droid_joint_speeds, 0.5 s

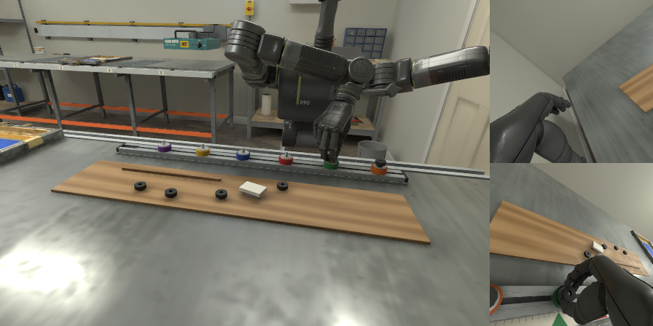R joints 125 2 -101 103 -101 99 -52, 473 44 47, 0 1 -100, 87 -50 0, 19, tips 15 30 124, 24 63 125, 6 63 125, -10 40 58, -21 40 53. L joints 137 60 -71 85 87 -106 24, 504 384 332, 0 0 -100, -100 0 0, 96, tips 15 12 123, 21 -106 124, 4 -106 125, -13 -107 122, -28 -104 102. Torso joints 132. Base. Camera 1186 -51 337, -89 -17 -42, -20 98 2

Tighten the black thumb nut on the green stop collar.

[-0.09, -0.37, -0.10, -0.92, 0.84, 0.49, 1.30, 0.96, 0.000, 0.000, 0.000, 0.000, 0.000, 0.000, 0.000, 0.000, 0.000, 0.000, 0.000, 0.000, -0.001, 0.002, -0.002, -0.01, 0.00, 0.00, 0.01, 0.00, 0.00, 0.00, 0.00, 0.000, 0.000, 0.000, 0.000, 0.000, 0.000, 0.000, 0.000, 0.000, 0.000, 0.000, 0.000, 0.000, 0.000, 0.000, 0.002, 0.000, 0.000, 0.000]
